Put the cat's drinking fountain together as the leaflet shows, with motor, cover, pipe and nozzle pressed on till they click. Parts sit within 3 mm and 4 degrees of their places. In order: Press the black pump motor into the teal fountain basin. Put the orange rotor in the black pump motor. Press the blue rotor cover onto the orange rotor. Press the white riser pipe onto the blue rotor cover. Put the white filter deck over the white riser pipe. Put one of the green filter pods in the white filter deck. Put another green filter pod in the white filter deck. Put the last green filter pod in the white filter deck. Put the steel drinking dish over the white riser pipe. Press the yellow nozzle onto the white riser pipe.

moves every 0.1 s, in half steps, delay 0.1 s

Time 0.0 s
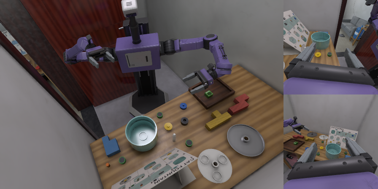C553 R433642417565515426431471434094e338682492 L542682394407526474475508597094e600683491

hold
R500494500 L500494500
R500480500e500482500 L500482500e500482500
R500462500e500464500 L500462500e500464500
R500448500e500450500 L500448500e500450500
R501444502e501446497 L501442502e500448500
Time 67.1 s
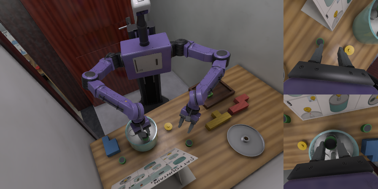C553 R477717338509598483412500453038e407658400 L533717346473591467423500563048e597672432

R501530502
R501524502
R500516500
R500510500
R500506500
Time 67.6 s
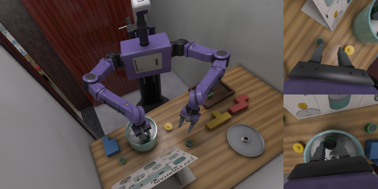C553 R477724338509598483412500453038e406661400 L533717345473591467423500563048e597672432

hold
hold
R500502500500500500510
hold
hold
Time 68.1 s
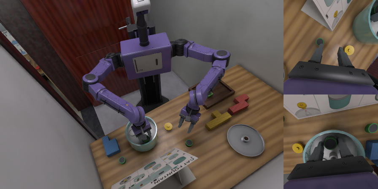C553 R477724338509598482412500453048e406661400 L533717346473591467423500563048e597672432

hold
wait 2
R499470503
R495438506
R484406503495500497500
R468398498492498496500
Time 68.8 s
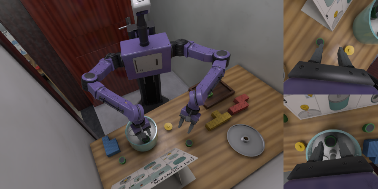C553 R476718338510598482412500453048e406659400 L533718345473591467423500563048e597672432

R442408482490498495500
R421430470492498494518
R405460456492498494500
R398486450490498495500
R401516445490498495500
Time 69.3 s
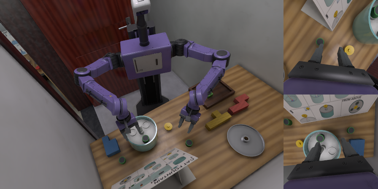C553 R460701332514596475413501451066e396653406 L533717346473591467423500563048e597672432

R407538445490498495500
R420560445491498497500
R433578448491498497500
R453592452490498495500
R470600459490498495500
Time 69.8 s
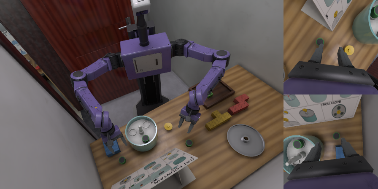C553 R441713320519593468414500450066e387661408 L533717346473591467423500563048e597672432

R486592469490498495500
R498576480492500496500 L500500500
R503546489495500497500
hold
hold
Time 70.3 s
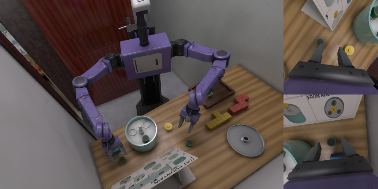C553 R439730314522591464414500449066e385671407 L533718345473591467423500563048e597672432

hold
hold
R503520497
R504540492
R505552490
R505548490
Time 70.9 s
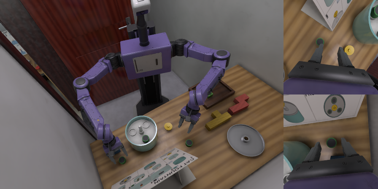C553 R439734313522591464414500449066e386672406 L533717346473591467423500563048e597672432

R504538492
R503528495
hold
R502506499
hold
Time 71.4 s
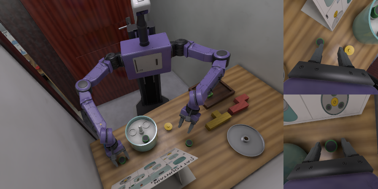C553 R440742312522591464414500449066e388676404 L533718345473591467423500563048e597672432

hold
R500500500500500500467
hold
hold
hold
hold
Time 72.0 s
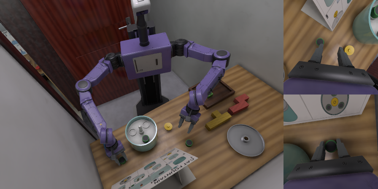C553 R440742312522590464414500449038e388676404 L533718345473591467423500563048e597672432

R500498500500500500494
R501486502500496500500
R501464504500490500500
R504436507500478500500
R509414514500468500500
R514400525500460500500
R520398536500458500500
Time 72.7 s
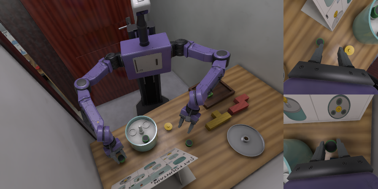C553 R441732313526590466421500439038e387672405 L533718345473591467423500563048e597672432

R526402549500456500500
R530410562500456500500
R535420573502456499500
R538432582502456499500
R545448591502456499500
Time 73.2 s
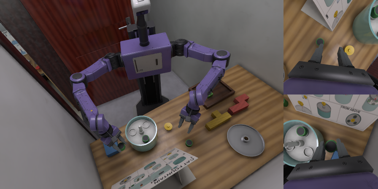C553 R447710324536590476446499416038e384664409 L533718345473591467423500563048e597672432

R547466596500456500500
R547494596502458499500
R540526586502458499500
R529548564502466499500
R515558535502476499500
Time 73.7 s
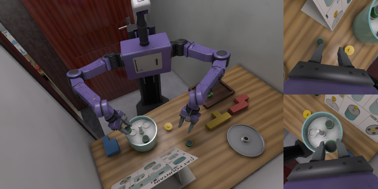C553 R457704345542590490477499403038e379662414 L533717346473591467423500563048e597672432

R506546513500488500500
R501526502
hold
hold
hold
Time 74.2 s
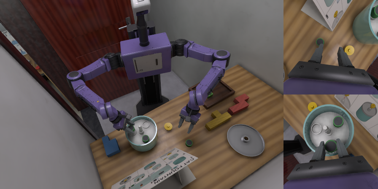C553 R459713349543590495488500401038e378665414 L533718345473591467423500563048e597672432

hold
R500516500
R500534500
R500542500
R500538500
R500530500
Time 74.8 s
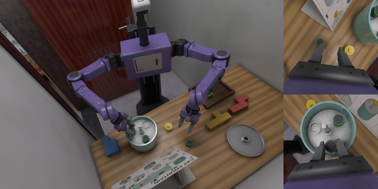C553 R459718349543590495488500401038e377667413 L533717345473591467423500563048e597672432

R501524502
R500518500
R500512500
R500506500
hold
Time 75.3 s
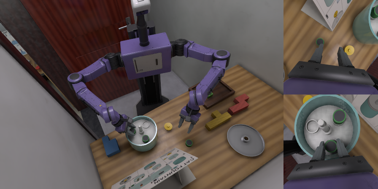C553 R459723349543590494488500401038e377669413 L533717345473591467423500563048e597672432

hold
R500502500500500500510
hold
hold
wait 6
R492470502 L511500488500494500500
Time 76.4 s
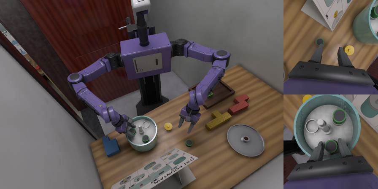C553 R459723349543590494488500401048e377669413 L533717345473591467423500563048e597672432

R486440502 L521506474500488500518
R480408504 L531530459501482502500
R478396503 L533556452501480502500
R476388503 L527566454500480500500
R474388504 L518560465500482500500
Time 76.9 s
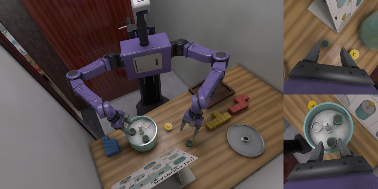C553 R456709350543590494488499401048e376665416 L538722339476591465417499556066e595674430

R474386504 L509538481
R474386504
R476386503
R476386505
R474386504
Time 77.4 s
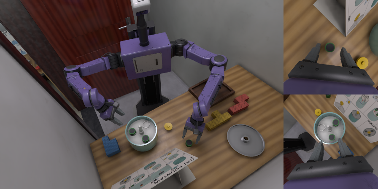C553 R449683351543590494488499401048e377656418 L540730334479591463413499549066e593677428

R474388504
R476398503
R482412503
R490444503
R496474501
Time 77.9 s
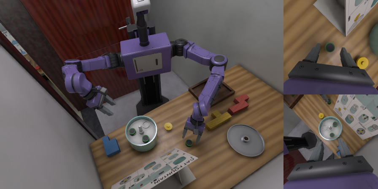C553 R444658352543590494488499401048e382645420 L541730334479591463413499549066e594677428

hold
hold
hold
L497518497
L495538491
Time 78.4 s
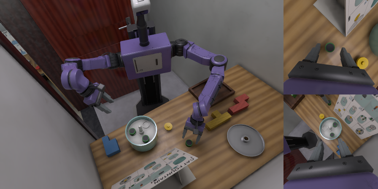C553 R443655352543590494488500401048e384644420 L540730334479591463413499549066e594677428

L493550490
L493548490
L496536493
L497528497
L499514498
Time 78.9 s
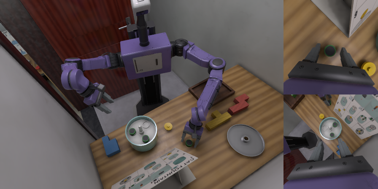C553 R443655352543590494488500401048e384644420 L539740332479591464413499549066e591681426

L499506498
hold
L500500500
hold
L501500502500500500468
R500500500
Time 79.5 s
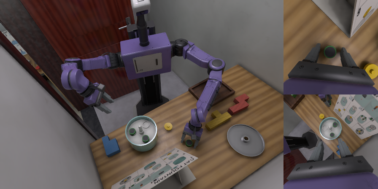C553 R443655352543590494488500401048e384644420 L539741332479591463413499549066e591682425

L503500501
hold
L500496500
L498476501500500500494
L494450502
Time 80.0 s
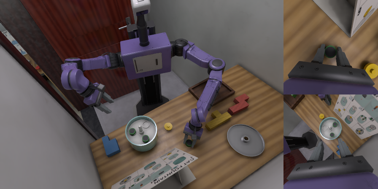C553 R443655352543590494488500401048e384644420 L539741332479591463413499549038e591682425

L482420508
L466402517
L445398526499502498500
L428406531
L413420538500502500500
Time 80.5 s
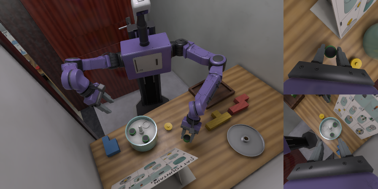C553 R443655352543590494488500401048e384644420 L534724335479590463413500549038e591674426

L404434542
L397448545500502500500e468476485
L392456549
L390466549500502500500
L388474550
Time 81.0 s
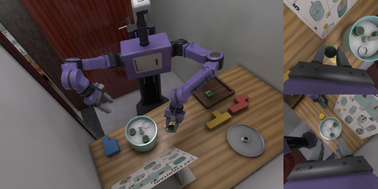C553 R443655352543590494488500401048e384644420 L512709344479591463414500550038e584666422

L386486550500502500500
L386494550500502500500
L392508549
L402520543500502500500
L436534529
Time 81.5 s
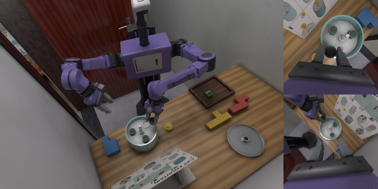C553 R443655352543590494488500401048e384644420 L486706356479591463414501551038e570661417

L469542514
L493532504
hold
hold
hold
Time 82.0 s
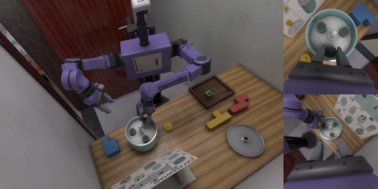C553 R444655351543590494488500401048e384644420 L477713359478591463414501552038e565664415

hold
L499516498
L499532498
L499542498
L497538499
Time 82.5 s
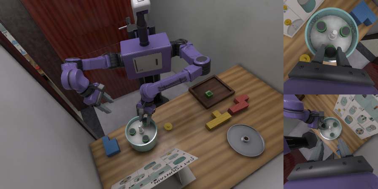C553 R443655352543590494488499401048e384644420 L477716359479591463414501552038e565665415

L500530500
L501524502
L500516500
L500512500
hold
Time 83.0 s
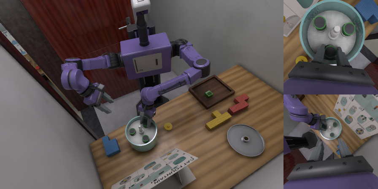C553 R443655352543590494488500401048e384644420 L477722359479591463414501552038e565668414

hold
L501502502500500500510
hold
hold
L500500500
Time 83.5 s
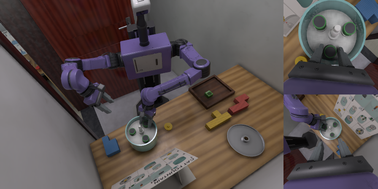C553 R443655352543590494488500401048e384644420 L477723359478590463414501552048e565669414

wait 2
L504468505498498501500
L514436510496496501500
L543418510492492502500
L575426506490488503500
L604446499489486504500
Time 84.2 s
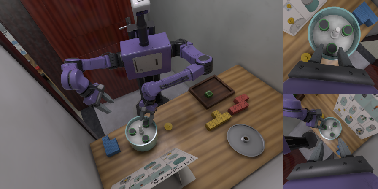C553 R443655352543590494488500401048e384644420 L481713361479589460413501549048e568664416

L619466492490488503512
L627486485490488503500
L627496483490488503500
L627502483490486503500
L627506483490486501500
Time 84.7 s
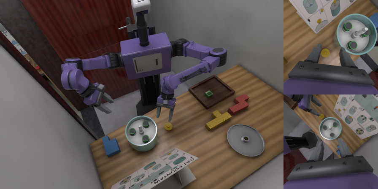C553 R443655352543590494488500401048e384644420 L509707358481584450408502540060e589663427

L629510483490486501500
L626512481490488501500
L626514481490486503500e558538566
L626516481489486504500e553536569
L626518481489486504500e547534569
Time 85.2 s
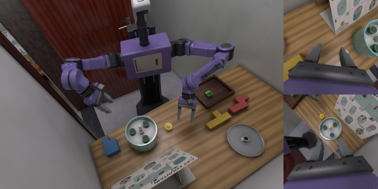C553 R443655352543590494488500401048e384644420 L538709354485580441404503529060e606668443

L624518482488488502500
L624520480490488501500
L624522480490486501500
L626524480490486503500
L624524480489486504500
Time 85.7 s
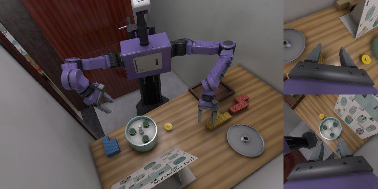C553 R443655352543590494488500401048e384644420 L567714350490574433402503519060e615675457

L623524478489486504500
L623526478489486504500
L623528478490488501500
L623532478490488501500
L621532477488486502500
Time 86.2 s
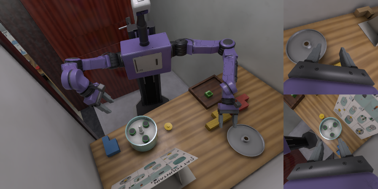C553 R443655352543590494488499401048e384644420 L596720344495568427400502509060e617679466

L616534476489486504500
L600534477490488503500
L577534478492490502500
L546524486
hold
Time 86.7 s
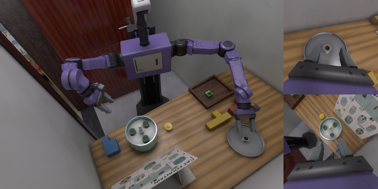C553 R444655352543590494488499401048e384644420 L619728339500562422400500499060e617681466

hold
hold
hold
L499518490
L498538480
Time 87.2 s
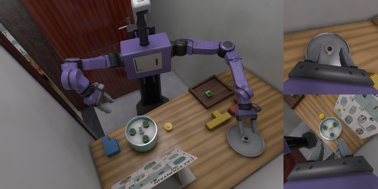C553 R443655352543590494488499401048e384644420 L620729339501562421400500499060e617682465

L498550473e489520472
L500546475
L500536481
L500526487
L500514494
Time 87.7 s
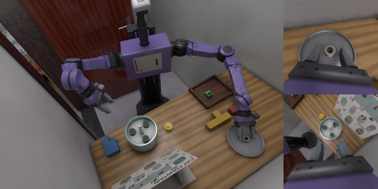C553 R443655351543590494488499401048e384644420 L620738334501562421400500499060e615685459

hold
hold
hold
L502500499500500500467
hold
L502500499
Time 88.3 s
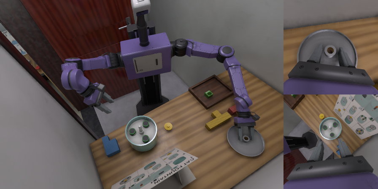C553 R443655352543590494488499401048e384644420 L620740333501562421400500499036e615686458

L500496500
L500474500500502500500
L498446501500504500492
L490412501500506500500
L478388503497508499500
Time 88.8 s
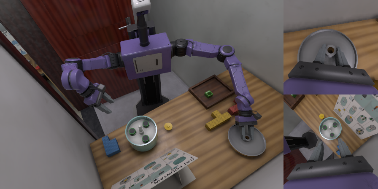C553 R444655351543590494488500401048e384644420 L620734333500562422400500500033e615685458

L458380505497510499500
L439386506500512500500
L417400509500512500500
L402412508500512500500
L390426509500512500500
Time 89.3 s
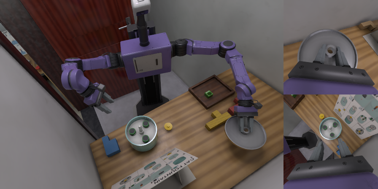C553 R444655352543590494488500401048e384644420 L607709334493562422400500509033e616678461

L384436511500512500500
L378446513500512500500
L376454514500512500500
L374462512501512502500e490490476
L372466513499512503500
